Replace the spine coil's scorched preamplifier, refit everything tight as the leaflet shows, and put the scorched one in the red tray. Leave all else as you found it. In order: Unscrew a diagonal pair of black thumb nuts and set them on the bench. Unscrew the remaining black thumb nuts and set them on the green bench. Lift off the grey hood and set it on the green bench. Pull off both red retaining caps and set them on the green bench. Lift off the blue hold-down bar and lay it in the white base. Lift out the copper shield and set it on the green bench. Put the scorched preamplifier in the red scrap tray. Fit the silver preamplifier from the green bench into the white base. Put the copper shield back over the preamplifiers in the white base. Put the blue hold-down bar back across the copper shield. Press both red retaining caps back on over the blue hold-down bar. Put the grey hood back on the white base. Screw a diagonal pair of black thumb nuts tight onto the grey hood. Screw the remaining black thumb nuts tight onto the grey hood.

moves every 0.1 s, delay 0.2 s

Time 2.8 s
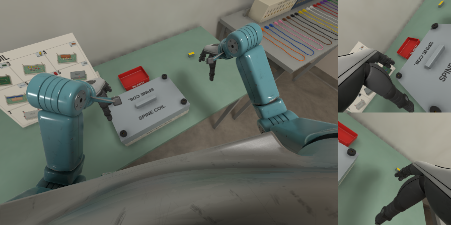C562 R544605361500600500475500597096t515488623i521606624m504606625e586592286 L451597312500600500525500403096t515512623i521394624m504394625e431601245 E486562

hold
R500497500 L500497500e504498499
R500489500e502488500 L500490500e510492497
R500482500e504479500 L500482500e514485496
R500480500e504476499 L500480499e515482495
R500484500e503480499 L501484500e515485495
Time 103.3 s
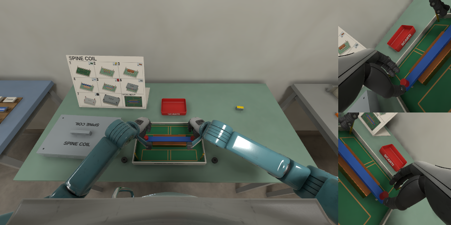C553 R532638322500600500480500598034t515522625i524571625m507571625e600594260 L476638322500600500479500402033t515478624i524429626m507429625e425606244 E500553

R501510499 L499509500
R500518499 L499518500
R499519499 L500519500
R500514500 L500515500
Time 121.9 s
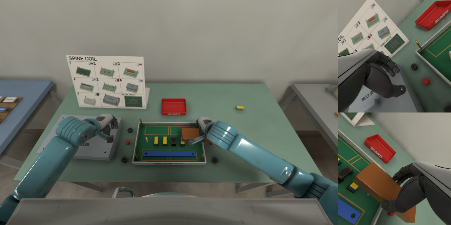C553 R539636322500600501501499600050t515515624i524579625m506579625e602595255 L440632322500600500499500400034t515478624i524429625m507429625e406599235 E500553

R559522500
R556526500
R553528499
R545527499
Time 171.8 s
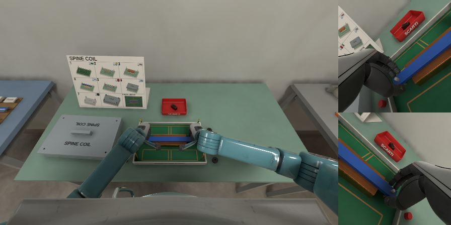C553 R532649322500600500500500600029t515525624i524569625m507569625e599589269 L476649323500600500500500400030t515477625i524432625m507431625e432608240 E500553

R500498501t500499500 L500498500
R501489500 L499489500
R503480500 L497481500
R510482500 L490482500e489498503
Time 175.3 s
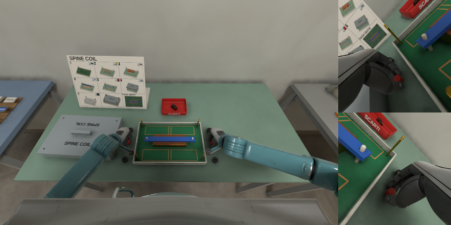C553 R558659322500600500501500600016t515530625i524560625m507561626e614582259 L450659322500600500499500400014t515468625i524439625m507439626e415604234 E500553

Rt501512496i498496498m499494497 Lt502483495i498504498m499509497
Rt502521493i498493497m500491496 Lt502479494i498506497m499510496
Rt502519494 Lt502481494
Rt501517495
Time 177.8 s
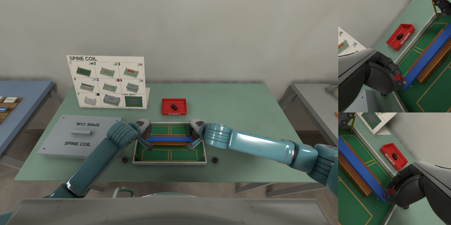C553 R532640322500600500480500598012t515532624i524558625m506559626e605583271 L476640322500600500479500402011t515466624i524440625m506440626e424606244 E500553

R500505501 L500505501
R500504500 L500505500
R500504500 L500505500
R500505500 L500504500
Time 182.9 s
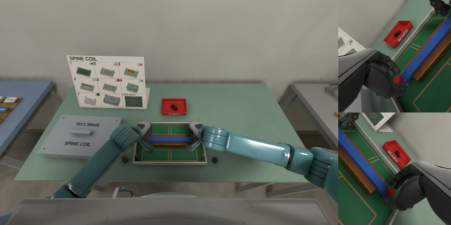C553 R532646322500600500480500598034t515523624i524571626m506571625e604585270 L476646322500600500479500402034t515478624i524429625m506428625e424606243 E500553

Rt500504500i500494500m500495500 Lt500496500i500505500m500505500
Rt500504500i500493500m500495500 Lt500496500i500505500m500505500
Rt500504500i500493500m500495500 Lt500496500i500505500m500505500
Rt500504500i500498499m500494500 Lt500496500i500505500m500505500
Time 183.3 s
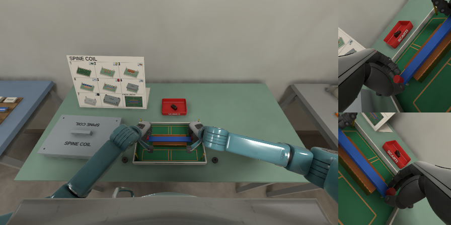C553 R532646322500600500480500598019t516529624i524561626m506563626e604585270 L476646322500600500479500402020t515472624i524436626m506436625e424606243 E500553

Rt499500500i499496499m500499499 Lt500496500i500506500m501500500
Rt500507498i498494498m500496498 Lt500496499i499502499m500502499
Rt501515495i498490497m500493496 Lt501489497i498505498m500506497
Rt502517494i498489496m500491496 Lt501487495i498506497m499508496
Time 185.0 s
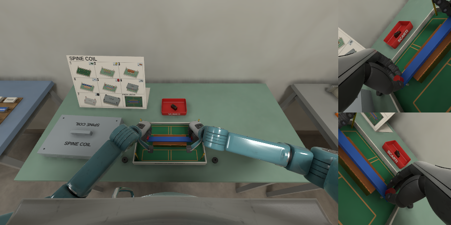C553 R532645322500600500480500598011t516533624i525557626m506560625e604585270 L476646322500600500478500402011t515467624i524442626m506440626e424606243 E500553

Rt500499500i500502500m500502500 Lt500501500i500498500m500498500
Rt500498500i500502500m500502500 Lt500502500i500498500m500498500
Rt500494500i499507500m500505500 Lt500505500i500493500m500494500
Rt500489500i499514499m500510500 Lt500510500i499489500m500490500
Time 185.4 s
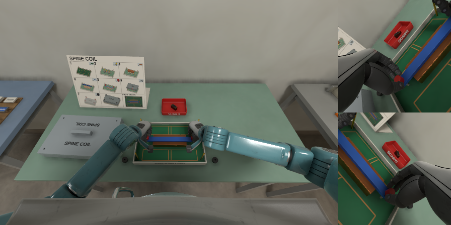C553 R532645322500600500480500598015t516530624i525559626m506562626e604585270 L476645323500600500479500402016t515469625i524439626m506438626e424606243 E500553

Rt500492500i499511499 Lt500508500
Rt499496500
Lt500501500m500499500
Lm500500499
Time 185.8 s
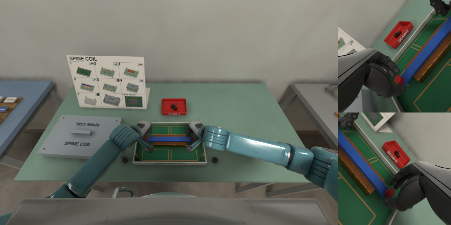C553 R532645322500600500480500598035t516521624i524571625m506571626e604585270 L476645323500600500479500402034t515478625i524429626m507428626e424606243 E500553

R501498500 L499498500
R504488499 L495488500
R510477499500499500500 L489479501500499500500
R523473498500498500500e525479497 L474479502500498500500
R536475496500497500500e535472490 L458486503500497500500
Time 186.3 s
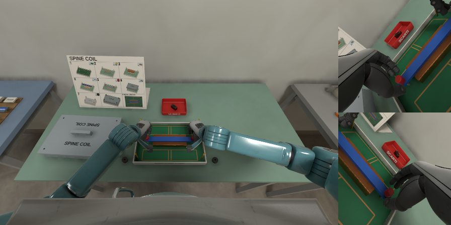C553 R533643322500600500480500598036t515521624i524572625m506572626e605584270 L475643322500600500479500402035t515478625i524428626m507428625e423606243 E500553

R547479495500496500500e541466481 L446494505500496500500
R552483495500496500500e541463475 L441499505500496500500
R554485495500496500500 L439501505500495500500
R554485494500495500500 L438501506500495500500
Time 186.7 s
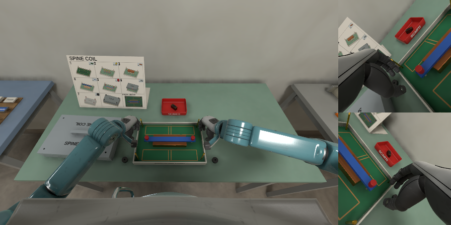C553 R546633320500600500476500597036t515521624i524572625m506572626e618573266 L460637324500600500483500402035t515478625i523428626m507428625e413602242 E500553

R552485494500495500500 L438501506500495500500
R548486495500496500500 L438501506500496500500
R537490497499497500500 L438501506500496500500
R525494498 L438500506500495500500
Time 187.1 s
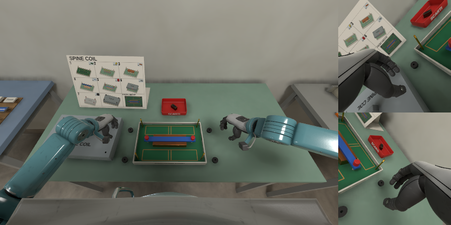C553 R569626318500600501469499595036t515521624i524572625m506572626e633556253 L434637326500600500490500401035t515478625i523428626m507428625e398595237 E500553

R513497499 L440501505500495501500
R505499500500500500500 L444501505500496501500
L456500504500497500500
L470500503500497500500
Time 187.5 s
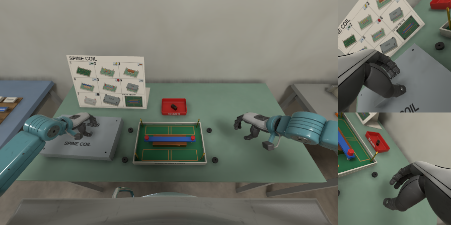C553 R580623317500600500467500594036t515521624i524572625m506572626e637547246 L408637329500600500496500400035t515478625i523428626m507428625e388585234 E500553

L485500501
L495500500
hold
hold
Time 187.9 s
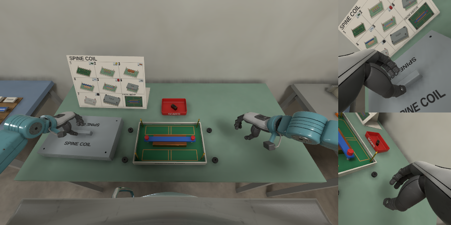C553 R581623317500600500466500594036t515521624i524572625m506572626e637547246 L394637330500600500500500400035t515478625i523428626m507428625e384581234 E500553

hold
hold
hold
L501501500
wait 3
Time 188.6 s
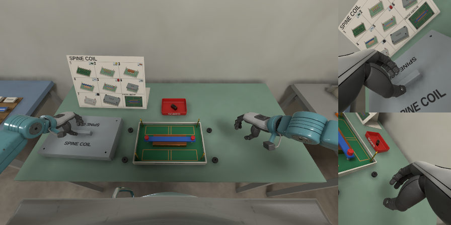C553 R580623317500600500466500594036t515521624i524572625m506572626e637547246 L394638330500600500500500400035t515478625i523428626m507428625e384581234 E500553

L500506499500503500500
L499512499500506500500
L499515499
L500515500
L501513500
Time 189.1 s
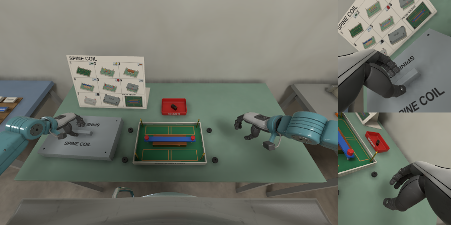C553 R580623317500600500466500594036t515521624i524572625m506572626e636547246 L394640329500600500496500400035t515478625i523428626m507428625e384581234 E500553

L500509500
L500505500
hold
hold
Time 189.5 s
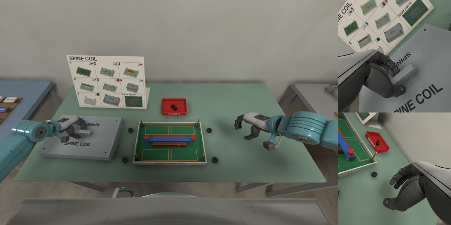C553 R580623317500600500466500594036t515521624i524572625m506572626e636547246 L394645329500600500494500400035t515478625i523428626m507428625e385583235 E500553

hold
hold
hold
L499500500
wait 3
Lt500494500i500506500m500505500
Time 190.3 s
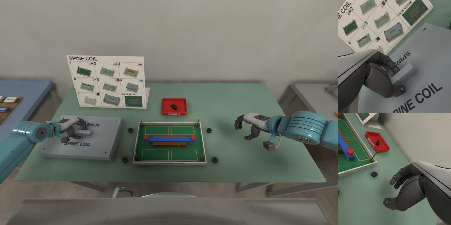C553 R580623317500600500466500594036t515521624i524572625m506572626e637547246 L394646329500600500494500400035t515478625i523428626m507428625e386583235 E500553

hold
Lt500494500i500507500m500505500
Lt500495500i500507500m500505500
Lt500495500i500506500m500505500
Lt500495499i500507499m500505500
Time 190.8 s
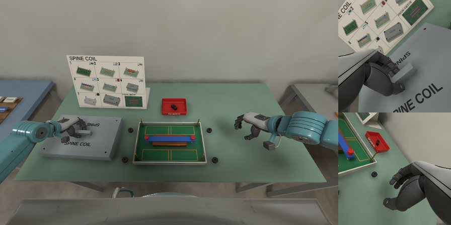C553 R580623317500600500466500594036t515521624i524572625m506572626e637547246 L394646329500600500495500400023t515472625i524435626m507433625e386583235 E500553

Lt500495500i500502499m500505500
Lt499500500m500505500
Lt500491497i499507498m500503498
Lt502482494i498512497m499507496
Lt503474489i498515495m499511494
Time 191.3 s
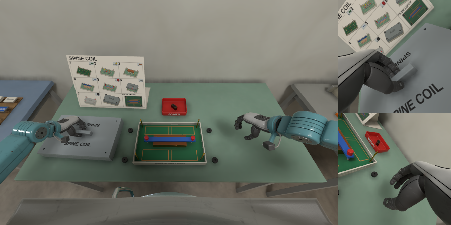C553 R580623317500600500466500594036t515521624i524572625m506572626e636547246 L394646330500600500495500400015t515469625i524438626m507438626e386583235 E500553

Lt503475490
L500499500i497515494m499511495
L500497500
L500495500
L500492500
L501487501
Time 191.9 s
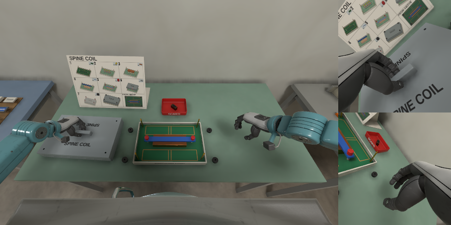C553 R580623317500600500466500594036t515521624i524572625m506572626e637547246 L394646329500600500495500400012t515467624i524440626m506439625e386583235 E500553

L504483501
L511477500
L519470499
L527466498
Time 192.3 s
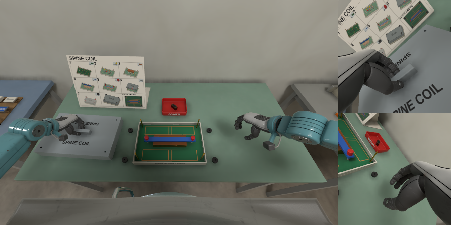C553 R581623317500600500466500594036t515521624i524572625m506572626e637547246 L395641329500600500495500400012t515467624i523440626m506439625e385582234 E500553

L532466498
L535468498
L536469498
L538472498500499500500
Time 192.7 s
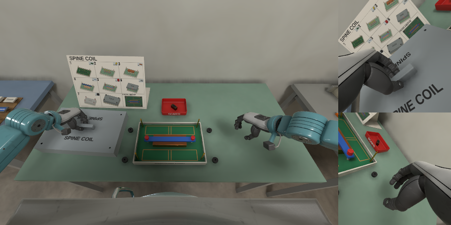C553 R581623317500600500466500594036t515521624i524572625m506572626e637547246 L407628329500600500495500400012t515467624i523440626m506439625e384580234 E500553

L540477497
L543484497
L545490497
L546494497500499499500
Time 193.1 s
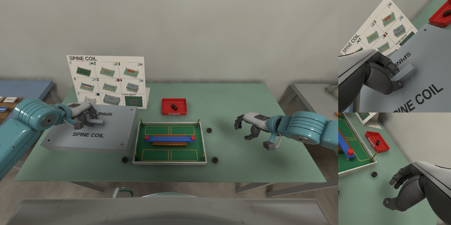C553 R581623317500600500466500594036t515521624i524572625m506572626e637547246 L421619328500600500496500400012t515467624i523440626m506439625e387583239 E500553

L547496497
L547498497
L546498497
L546498496
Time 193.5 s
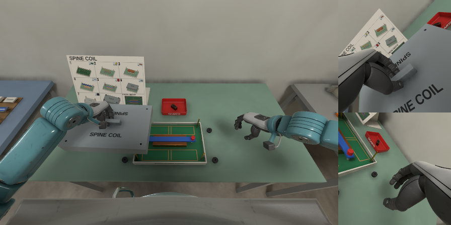C553 R580623317500600500466500594036t515521624i524572625m506572626e637547246 L440616326500600500497500400012t515467624i523440626m506439625e396591247 E500553

L547498496500499500500
R500500499 L547498497
L546498497
L546498497
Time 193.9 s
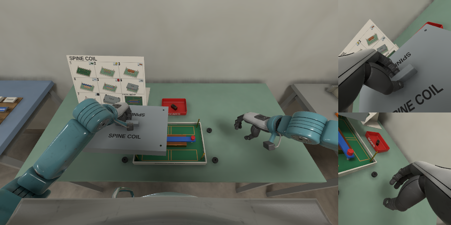C553 R580623317500600500466500594036t515521624i524572625m506572626e637547246 L462616325500600500498500400012t515467624i523440626m506439625e410598254 E500553

L546498497500499500500
L546498497
L546498496
L545500496
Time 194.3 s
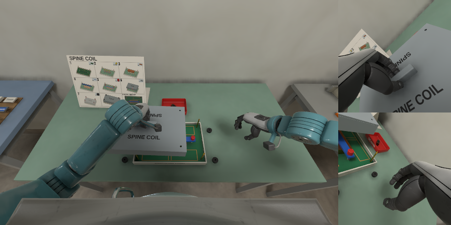C553 R580623317500600500466500594036t515521624i524572625m506572626e637547246 L481616324500600500499500400012t515467624i523440626m506439625e426601261 E500553

L544503497500500499500
L536510497500499499500
L523519498
L511523499
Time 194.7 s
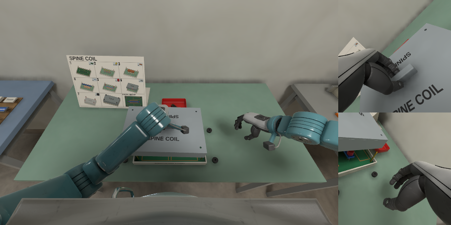C553 R580623317500600500466500594036t515521624i524572625m506572626e637547246 L500618323500600500499500400012t515467624i523440626m506439625e441602264 E500553

L503521499e496502495
L500516500
L499512500
L500507499
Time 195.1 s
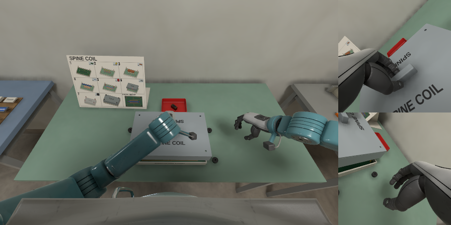C553 R580623317500600500466500594036t515521624i524572625m506572626e637547246 L504627322500600500500500400012t515467624i523440626m506439625e445603262 E500553

hold
hold
hold
L500501501
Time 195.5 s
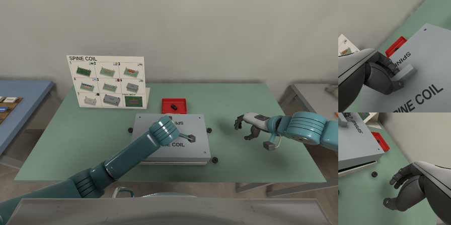C553 R580623317500600500466500594036t515521624i524572625m506572626e637547246 L504630322500600500500500400012t515467624i523440626m506439625e444604261 E500553

L500503501500500499500
L500503500
L500502500
L500501500
